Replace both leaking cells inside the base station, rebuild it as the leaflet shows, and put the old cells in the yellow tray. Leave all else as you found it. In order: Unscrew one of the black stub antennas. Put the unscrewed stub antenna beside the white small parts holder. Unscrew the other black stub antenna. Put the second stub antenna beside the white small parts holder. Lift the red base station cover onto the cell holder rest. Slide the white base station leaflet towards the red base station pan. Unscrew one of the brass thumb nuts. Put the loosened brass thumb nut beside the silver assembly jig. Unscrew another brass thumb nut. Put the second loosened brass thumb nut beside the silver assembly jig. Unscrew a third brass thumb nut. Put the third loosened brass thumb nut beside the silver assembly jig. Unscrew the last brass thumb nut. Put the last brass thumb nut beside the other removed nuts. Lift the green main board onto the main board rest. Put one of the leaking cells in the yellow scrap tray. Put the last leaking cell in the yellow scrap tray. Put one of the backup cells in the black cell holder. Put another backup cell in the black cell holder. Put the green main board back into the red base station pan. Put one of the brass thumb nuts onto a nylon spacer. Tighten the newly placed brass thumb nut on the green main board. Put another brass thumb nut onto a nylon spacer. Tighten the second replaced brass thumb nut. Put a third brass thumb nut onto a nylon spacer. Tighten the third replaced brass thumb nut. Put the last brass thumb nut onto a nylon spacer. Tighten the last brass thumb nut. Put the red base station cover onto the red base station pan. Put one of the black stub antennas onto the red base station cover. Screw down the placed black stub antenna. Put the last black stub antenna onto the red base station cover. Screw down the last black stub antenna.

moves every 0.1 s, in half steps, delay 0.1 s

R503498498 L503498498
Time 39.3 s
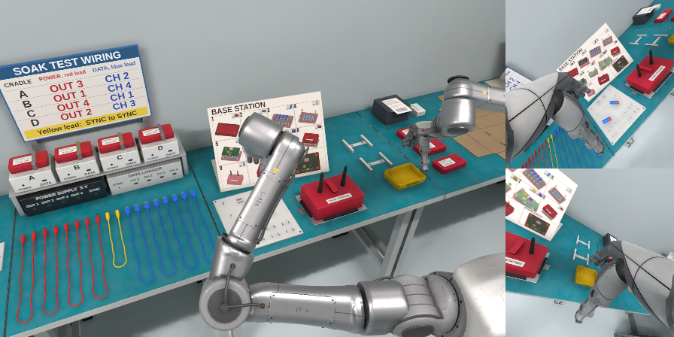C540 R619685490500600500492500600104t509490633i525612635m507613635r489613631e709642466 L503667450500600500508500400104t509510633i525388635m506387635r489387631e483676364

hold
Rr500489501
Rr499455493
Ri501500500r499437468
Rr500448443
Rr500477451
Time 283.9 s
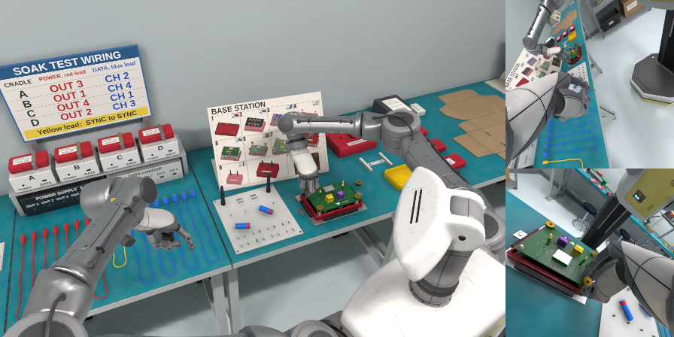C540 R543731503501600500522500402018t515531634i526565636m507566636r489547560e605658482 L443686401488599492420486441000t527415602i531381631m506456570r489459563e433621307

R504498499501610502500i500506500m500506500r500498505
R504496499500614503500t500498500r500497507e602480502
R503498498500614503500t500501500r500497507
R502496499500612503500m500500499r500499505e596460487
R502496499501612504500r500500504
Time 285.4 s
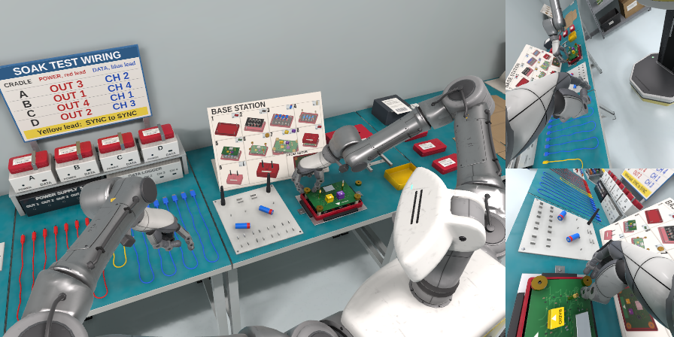C540 R543730503501600500403501524026t515529634i526571636m507572635r489544571e641635476 L443686401488599492420486441000t527415602i531381631m506456570r489459563e432621307

R502498499501536502500
R499498498501536502500
R500500497500556500500
R502500499500586500500
R500498497501604502500
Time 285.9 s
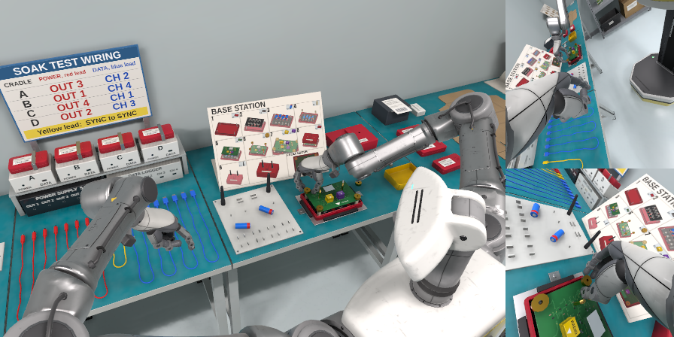C540 R543731503501600499422501562026t515529634i526571636m507572635r489544571e644646478 L443686401488599492420486441000t527415602i531381631m506456570r489459563e432621307

R499498498501610502500e428524521
R499498498502612499500
R500498497500612497500
R499500496500610497500e391512513
R500500497499610496500e385498505
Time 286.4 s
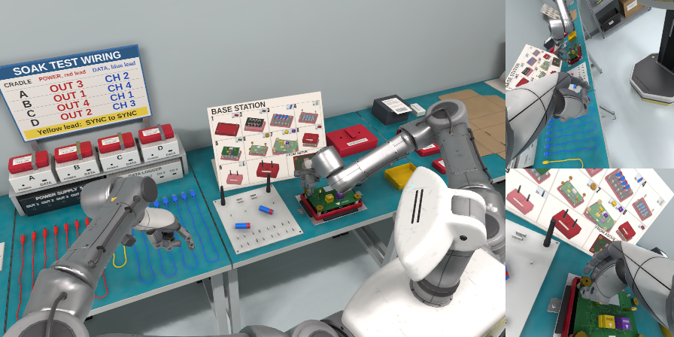C540 R543730503498600499510501600026t515529634i526571636m507572635r489544571e624651482 L443686401488599492420486441000t527415602i531381631m506456570r489459563e432621307

R500498497499610496500
R502498496499610496500e401506496
R501498494499590496500e419500494
R501496494499562496500e438486492
R502496496500534497500
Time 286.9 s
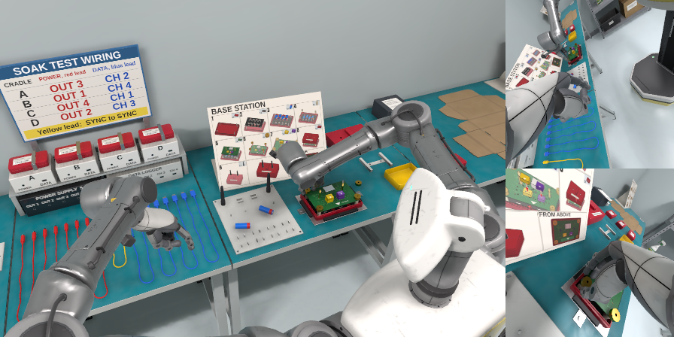C540 R543731503499600500581501559026t515529634i526571636m507572635r489544571e607651482 L443686401488599492420486441000t527415602i531381631m506456570r489459563e433621307

R503498498499514498500
hold
hold
hold
hold
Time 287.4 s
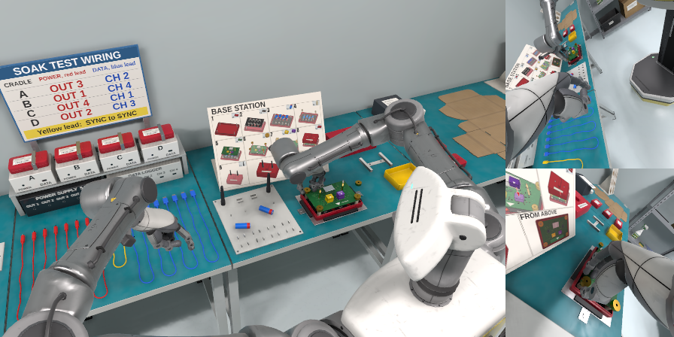C540 R543730503500600500589500546026t515529634i526571636m507572635r489544571e603650481 L443686401488599492420486441000t527415602i531381631m506456570r489459563e432621307

hold
R500498500
hold
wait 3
Re501516502
Re508532504
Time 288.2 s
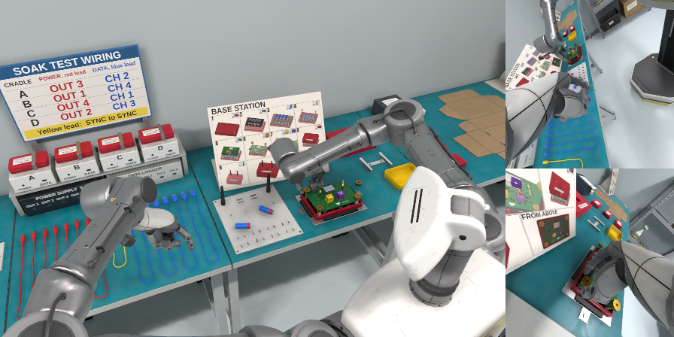C540 R543730503500600500589500546026t515529634i526571636m507572635r489544571e602651482 L443686401488599492420486441000t527415602i531381631m506456570r489459563e432621307

Rt500502500i499497500m500499500e511542504
R504502499t501505500i499494500m500496500e502536503
Rt501505500i500494500e504526502
R502500499500498500500t501505500i500494500m500496500
Rt500499500i500494500m500496501
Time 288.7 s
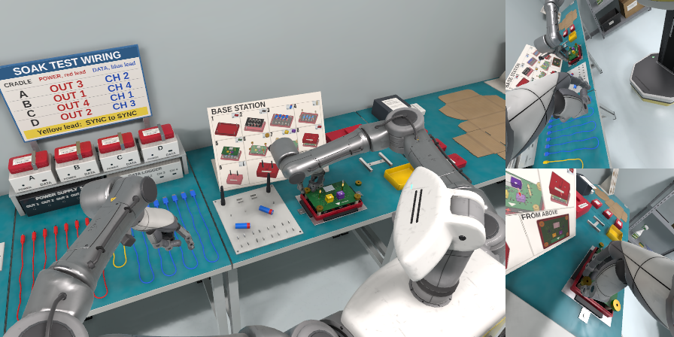C540 R543730503500600500589500546018t516533635i526566636m506567635r489544571e605658482 L443686401488599492420486441000t527415602i531381631m506456570r489459563e432621306

Ri500499499m500496500
Rm500498500
R502498499501498502500t501509498i499495498m500499498r500500499
R502498499501496502500t501514497i499492498m500496498r500500497
R502498499500486500500t501510498i499493499m500497498
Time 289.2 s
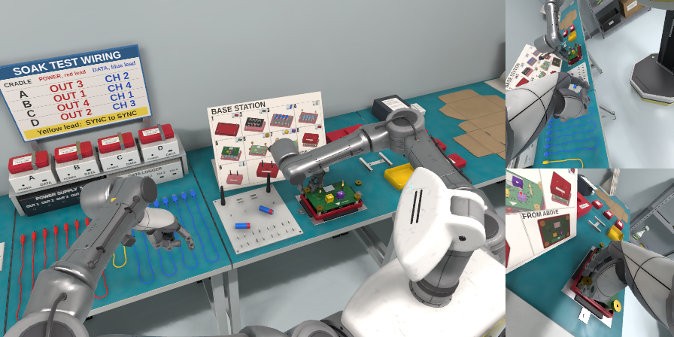C540 R543731503500600500588500548015t516533634i526564636m507565635r489544570e605657482 L443686401488599492420486441000t527415602i531381631m506456570r489459563e433621307

R503498498500472500500t501510497i499493498m500495498r500500497
R503498498500454500500t501510497i498492498r500500497
R503498500500434500500t501510497r500500497
R502498499500412500500t501512497i498492497r500500497
R502498499500396503500t501514496i498491497m500495498r500501497e581482500
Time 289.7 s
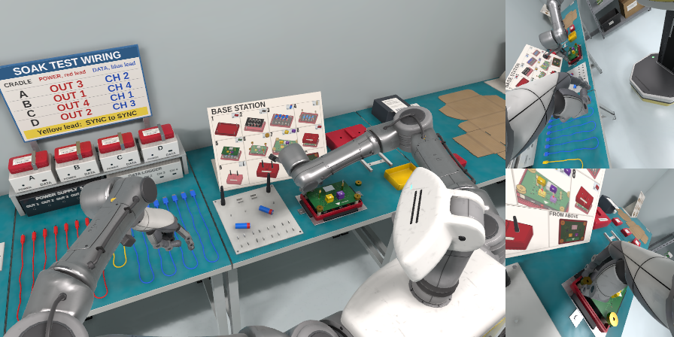C540 R543730503501600500555499583014t516533634i526563636m507565635r489544565e614656483 L443686401488599492420486441000t527415602i531381631m506456570r489459563e433621306

R503498498500388503500t501516496m500494498r500501497
R504498499500388503500t501515496r500501497
R504498499498388501500t501515496e597488485
R504498499498386501500t501515496r500501498
R504498499500386503500t501515496i498490497r500502499e580482479
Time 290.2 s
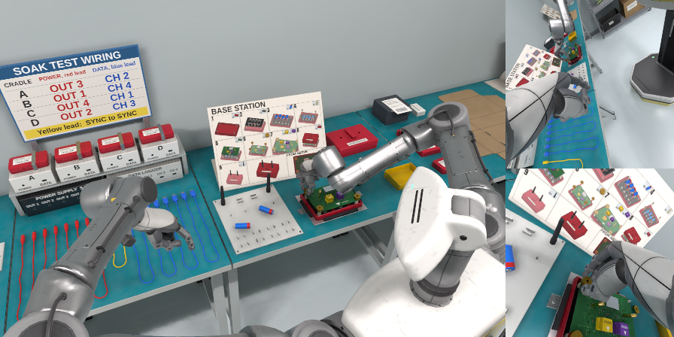C540 R543730503502600500459501591014t516534634i526563636m507565635r489545561e638651480 L443686401488599492420486441000t527415602i531381631m506456570r489459563e432621307

R504500499500390503500t501515496
R504500499498400504500t501515496
R504500499497410502500t501514495e498448491
R504500499497422502500t501514496
R504498502498438501500t500513496i497489496e456440499
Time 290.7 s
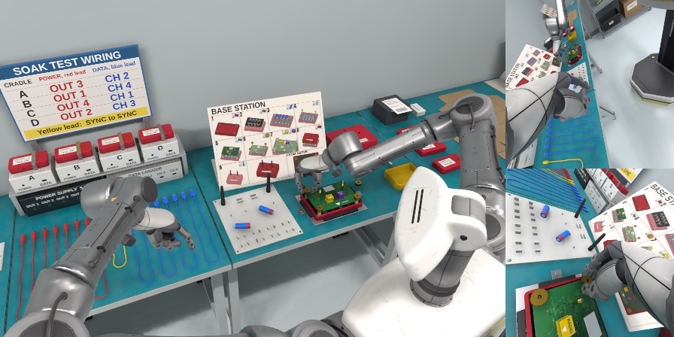C540 R543731503501600500406501534013t516535634i527564636m507565635r489547560e645644477 L443686401488599492420486441000t527415602i531381631m506456570r489459563e432621307

R504498502501448502500t500513496e467476503
R503500500500450500500t500513496e487526510
R502500499499448498500t500513496e501564514
R504500499499432498500t500514496
R504500499499414498500t500514496m500494498
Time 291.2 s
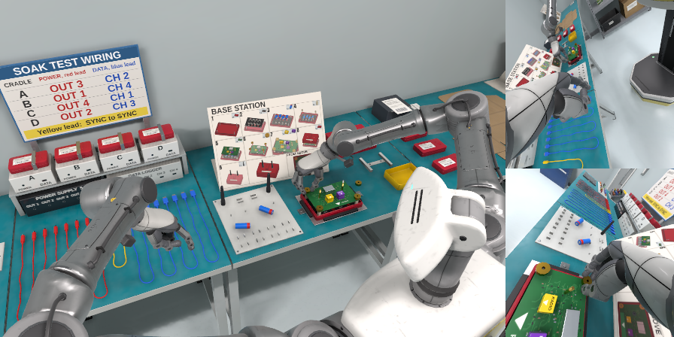C540 R543730503500600501403501477014t516534634i526564636m507565635r489547560e641646479 L443686401488599492420486441000t527415602i531381631m506456570r489459563e432621307

R503498498497398500500t500513496
R503500498497392500500t500513496
R503500498497388500500t500513496e391544516
R503498498498388497500t500514496
R503500498499386496500t500514496e373520502
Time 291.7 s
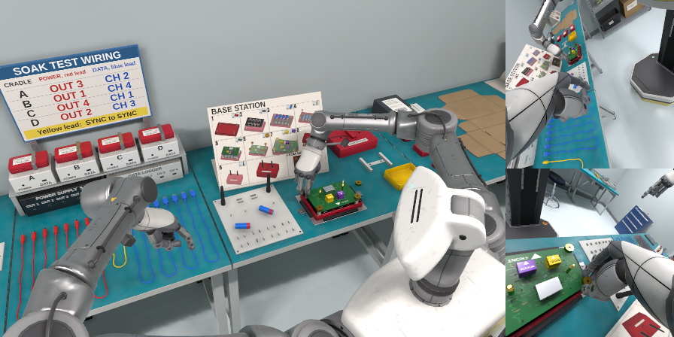C540 R543730503499600500463500407014t516534634i526563636m507565636r489547560e620659483 L443686401488599492420486441000t527415602i531381631m506456570r489459563e432621307

R503500498500388497500t500514496e381508496
R503498498500404497500t500514496
R503498498500424497500t500514496
R502498499500454497500t500515496m500495498
R502498499500480497500t500515496
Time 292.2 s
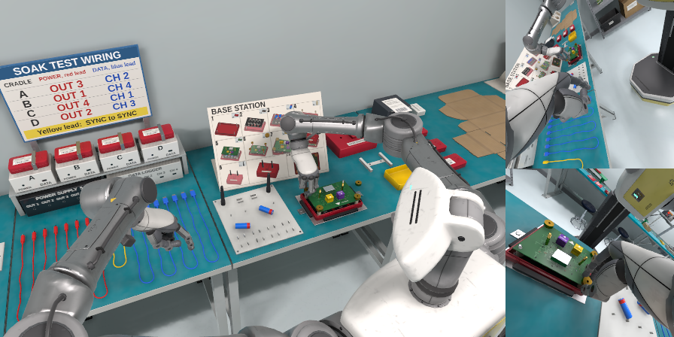C540 R543730503499600499534500406014t516533635i526563636m507564635r489547560e603660482 L443686401488599492420486441000t527415602i531381631m506456570r489459563e433621306

Rt500514496i499491497m500496498
Rt500511497i499493497m500498499
Rt500510498i499493498
Rt500504499i499497499m500499500
R503500498502502499500t500499500i499500500m500499500
R503500498500508500500i499500500m500500499
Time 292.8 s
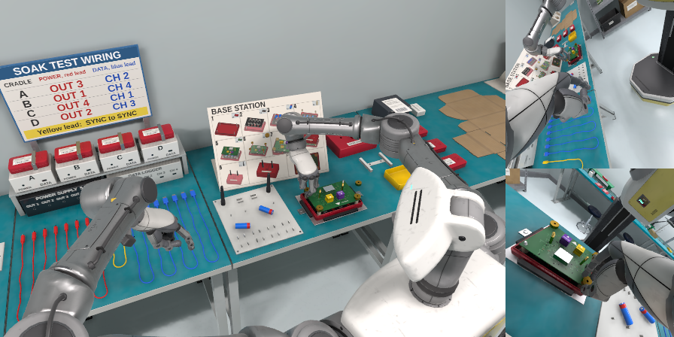C540 R543730503500600500538500408015t516533635i527563636m507565636r489547560e601661482 L443686401488599492420486441000t527415602i531381631m506456570r489459563e433621306

R504498499500516500500i499501500m500501500
R503500500500546500500t500500499i500501500e520498502
R502500499501582502500t500499500i500502500m500502500
R504498499501608502500t499495500i500506500m500506500r500499502e586492509
R504498499500616503500t499496500i499509499r500498505e602486504
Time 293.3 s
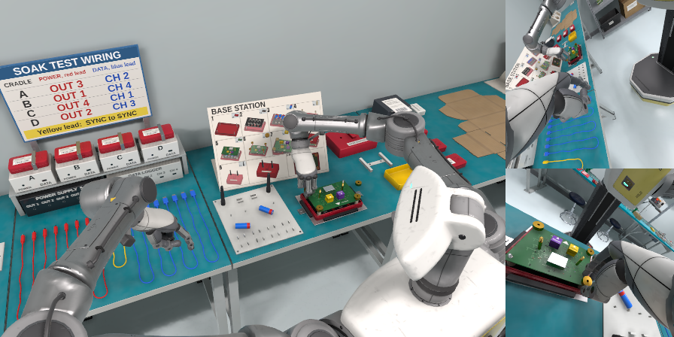C540 R543731503501600501497501400020t515531634i526566636m507567635r489547560e612659483 L443687401488599492420486441000t527415602i531381631m506456570r489459563e432621307

R503496500500618503500t500498500i500506499r500499506
R503496498500616503500t500502500i500502500r500499506e604466490
R503498498500614503500i500499500r500499505
R503498500501614504500r500498504e578444480
R503496498501598504500
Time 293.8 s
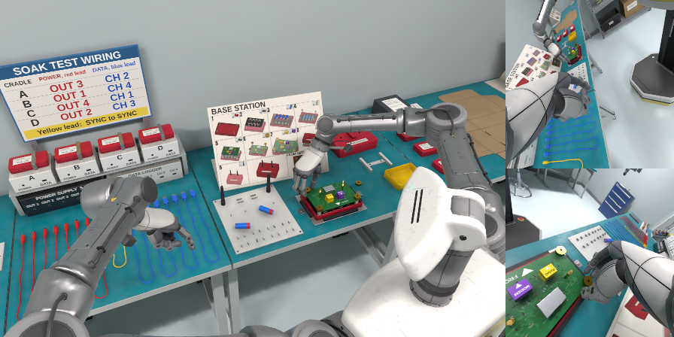C540 R543731503502600500418502443027t515529635i526573636m507572636r489545569e633652481 L443686401488599492420486441000t527415602i531381631m506456570r489459563e433621306

R502494496501574504500
R500496497501558504500e503444488
R500498497502552503500e498460491
R501498494501554502500
R501500492501558502500
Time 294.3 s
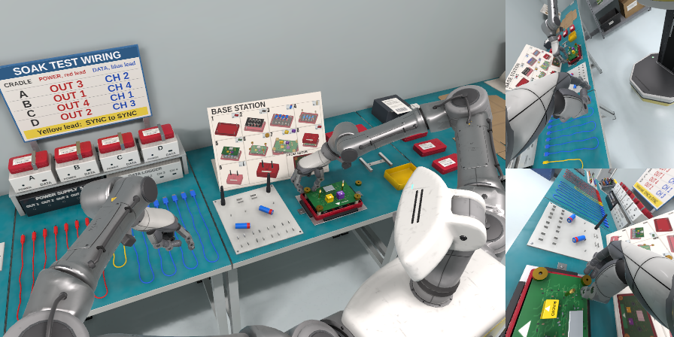C540 R543730503501600500401501513026t515529635i525572635m507572636r489543571e641637477 L443686401488599492420486441000t527415602i531381631m506456570r489459563e432621307

R502500493501562502500
R503500498502566503500
R500498500502582503500
R500498500501600502500e471542515
R499498498501612502500
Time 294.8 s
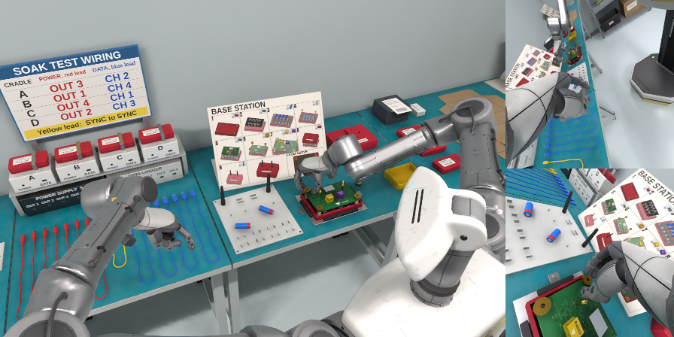C540 R543730503500600499428501570026t515529635i525572635m507572636r489543571e644650478 L443686401488599492420486441000t527415602i531381631m506456570r489459563e432621307

R498498497502616499500e414520523
R499500496502616499500
R500498497502614496500e385510515
R500498497502594496500
R500496497502564496500
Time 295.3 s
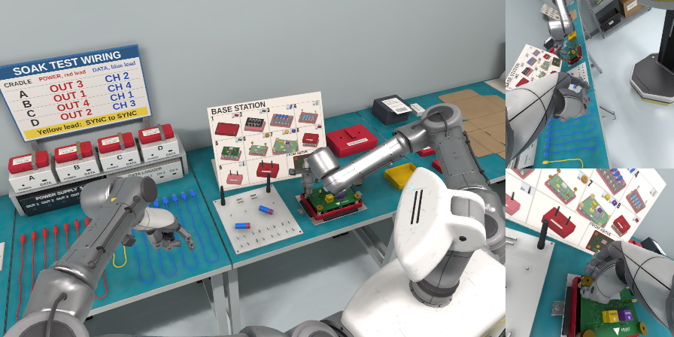C540 R543731503498600500522501598026t515529635i525572635m507572636r489543571e622654483 L443686401488599492420486441000t527415602i531381631m506456570r489459563e433622307

R502496496500534497500
hold
R502498499500502497500
hold
Rt500502500i500499500m500499500
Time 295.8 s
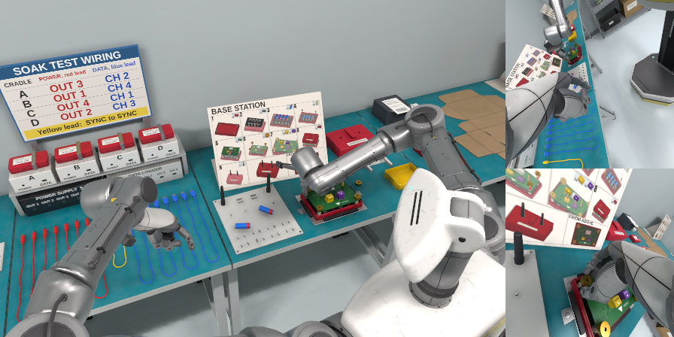C540 R543730503500600500543500590026t515529635i525572635m507572636r489543571e618655483 L443686401488599492420486441000t527415602i531381631m506456570r489459563e433622306

Rt501505500i500496500m500495500
Rt501506500i500495500m500495500
R503498500500498500500t501505500i500495500m500494500
Rt500501500i500495500m500494500
Ri500494500m500499500
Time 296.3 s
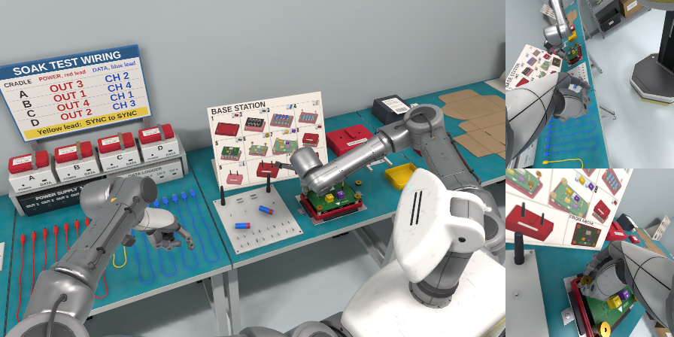C540 R543730503500600500542500591017t516534635i526567636m507567636r489543571e618655483 L443686401488599492420486441000t527415602i531381631m506456570r489459563e433622306

Rt501506498i500498499m500498498
Rt501513496i499497498m499496497r500501498
R502500499500498500500t502515496i499496498m499494498r500500497
R502498499500490500500t501512497r500500497
R503498500500480500500t501511497m500495498r500500497
R503498500500460500500t501511497r500500497
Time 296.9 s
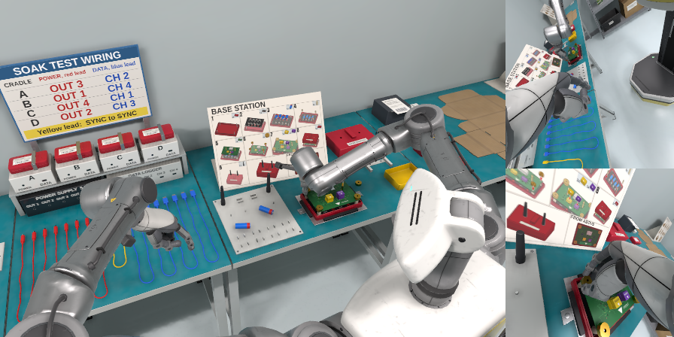C540 R543730503500600500538500593014t516535634i526566635m506565636r489543568e619655483 L443686401488599492420486441000t527415602i531381631m506456570r489459563e433622307

R502498499500442500500t501512497r500500497e549490498
R503498500500422503500t501513496i499494498m500495498r500501497
R503498500500406503500t501515496m500494498r500501497
R503498500498396501500t501516495r500501497e586488484
R502498499498394501500t501515495r500501498
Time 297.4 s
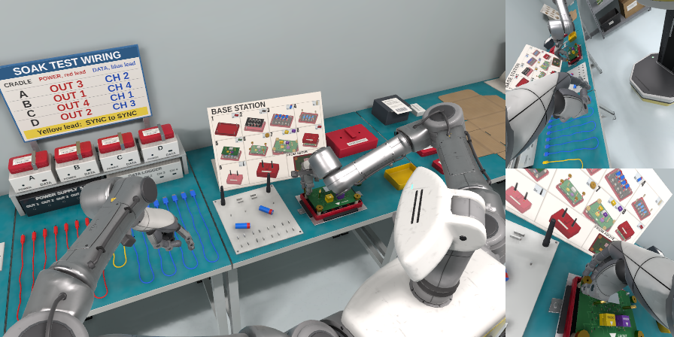C540 R543730503501600500474500597014t516535634i526565635m506565635r489544563e637652480 L443686401488599492420486441000t527415602i531381631m506456570r489459563e432621307

R502498499500396503500t501515495i498494498r500501498
R502500499500396503500t501515495r500502499e541468484
R502500499498410504500t501515495
R502498499498430504500t501514496i499493498
R502498499498442501500t501514496
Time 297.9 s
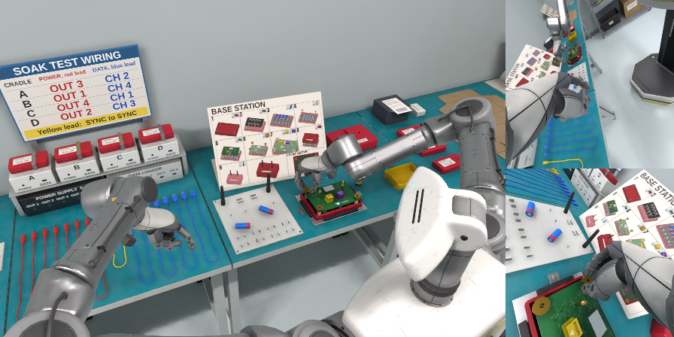C540 R543730503501600500410501543013t516536634i525566635m506565635r489547560e645643477 L443686401488599492420486441000t527415602i531381631m506456570r489459563e432621307

R502498499500448500500t500514496
R501498502500450500500t500514496e467474503
R500498500500450500500t500514496e487526510
R500500497500448500500t500515496e501564514
R502500499500446500500t500515496
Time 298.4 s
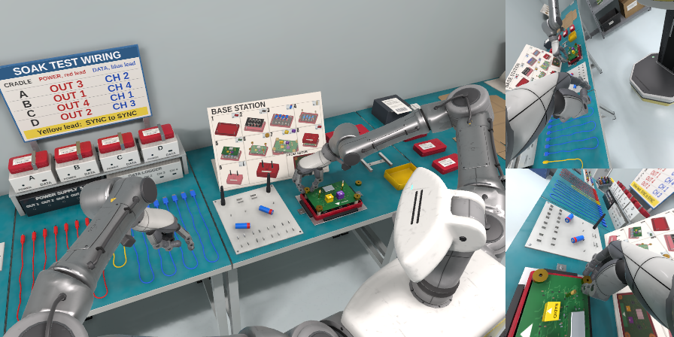C540 R543730503500600500400500497014t516535634i526566635m506565635r489547560e641642478 L443686401488599492420486441000t527415602i531381631m506456570r489459563e432621307

R502498499499432498500t500515496
R500498497499412498500t500514495
R500500497499398498500t500514495
R500500497499394498500t500514495e407550517
R502500496499394498500t500514495
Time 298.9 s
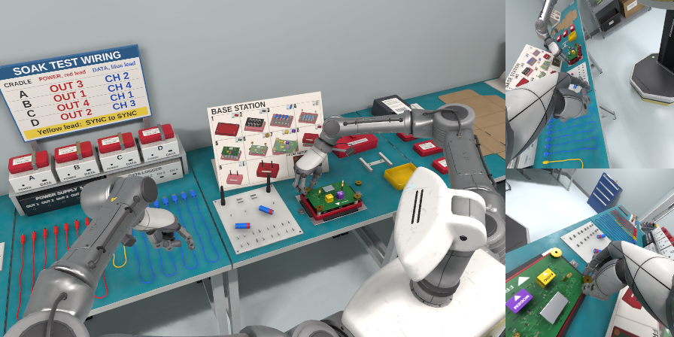C540 R543730503499600501427500431013t516536634i526566635m506565635r489547560e629657482 L443686401488599492420486441000t527415602i531381631m506456570r489459563e432621307

R503498498499394498500t500514496
R503500498499396496500t500514496e383520502
R503500498501396494500t500514496e385506495
R503498498502408496500t500514496
R504498499502426496500t500515495m500494497e431504493
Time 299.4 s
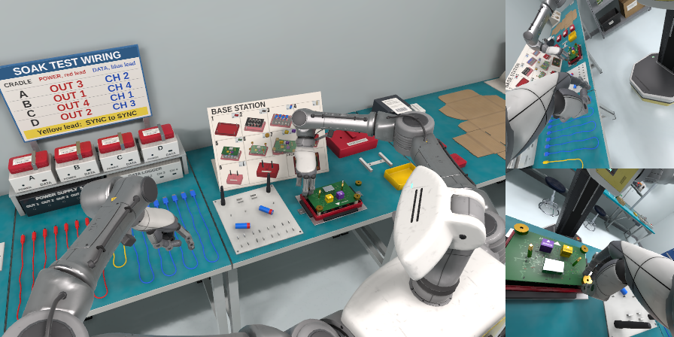C540 R542730503499600500512500401013t516536634i526566635m506565635r489547560e605660483 L443686401488599492420486441000t527415602i531381631m506456570r489459563e432621307

R504498499502454496500t499515495
R504498499502480496500t499515496
Rt499514496
Rt499514496
Rt499515496
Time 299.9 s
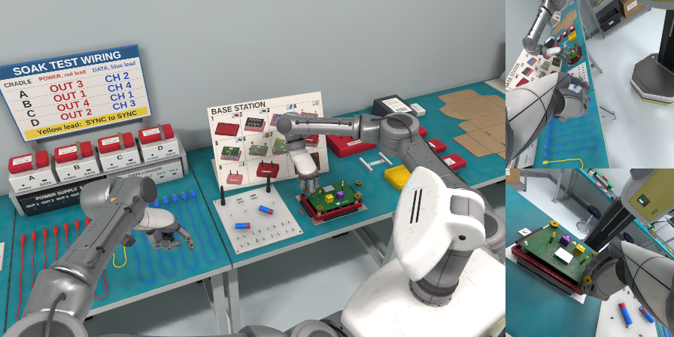C540 R542730503500600500538500408013t516536634i526566635m506565635r489547560e601660482 L443686401488599492420486441000t527415602i531381631m506456570r489459563e432621306

Rt499515496
Rt499515496
Rt499515495
Rt499515495
R504494499t499515495
R504488499t499514495
R504488499t499514496
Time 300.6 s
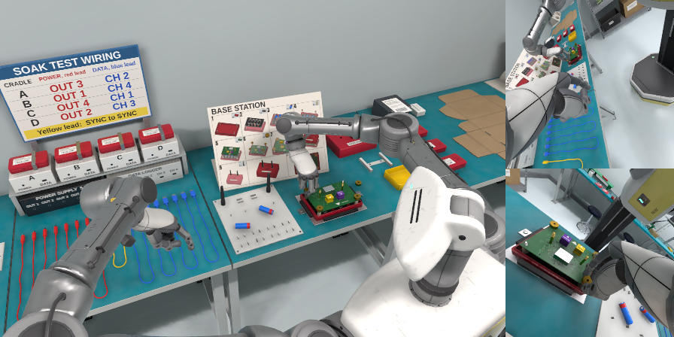C540 R542730503501600500538500408013t516536635i526566635m506565635r489547560e601660482 L443686401488599492420486441000t527415602i531381631m506456570r489459563e432621306

Rt499514496
Rt499514496
R502498499t499514495i498492497
Rt498514495
Rt498514495m500494498
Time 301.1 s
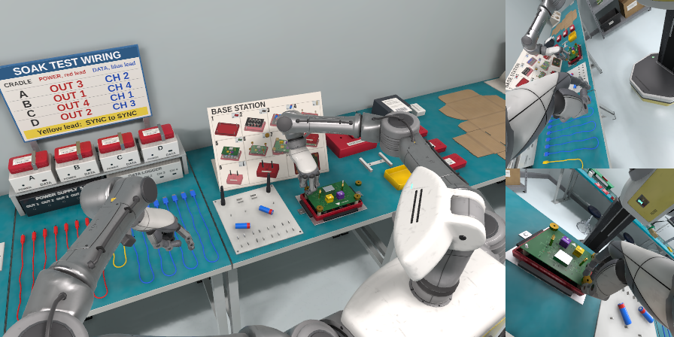C540 R543729503501600500538500408013t516536634i526566635m506565635r489547560e601660482 L443686401488599492420486441000t527415602i531381631m506456570r489459563e432621307

Rt498514496
Rt498513496i499493498m500495498e496516501
Rt498510497i499495498m500496498e500532500 Le499500508
Rt498510497e504544499
Rt497510497e499550498
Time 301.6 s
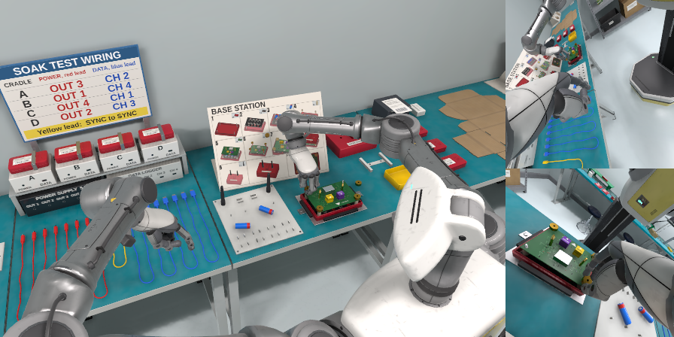C540 R543728503500600500538500408014t516535634i526566635m506565635r489547560e602664482 L443686401488599492420486441000t527415602i531381631m506456570r489459563e433621306

Rt497510497e498542497
Rt497511497i499494499
Rt497511497
Rt497511497
Rt497511497
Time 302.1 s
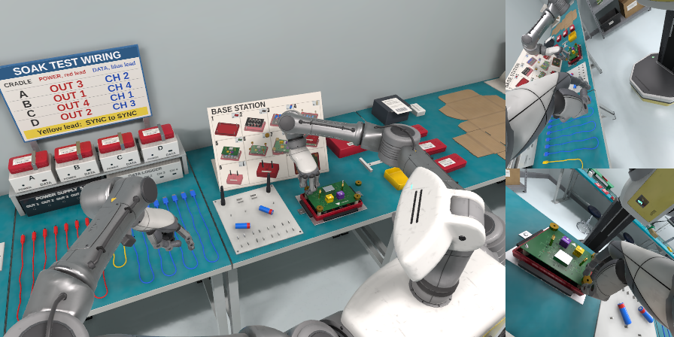C540 R543729503500600500538500408014t516535634i526566635m506565635r489547560e603669482 L443686401488599492420486441000t527415602i531381631m506456570r489459563e433621306

Rt497511497
R502490499500502500500t497511497
R502466499498514501500t497511497e501478502
R512448506500532503500t497511497e522468506
R540450525500560503500t497512496i498493497e562472508
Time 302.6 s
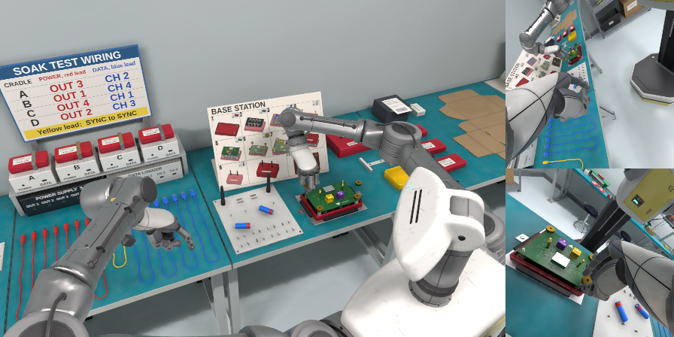C540 R542725503500600500532500405014t516536634i526566636m506565635r489547560e603668482 L443686401488599492420486441000t527415602i531381631m506456570r489459563e433621306

R564468544498582501500t497513495i498492497m500494498e592480507
R581486559498596501500t497514495
R585496563500600500500t497514496
R589502563501600502500t497514496
R589502563501600502500t497514496e620492478
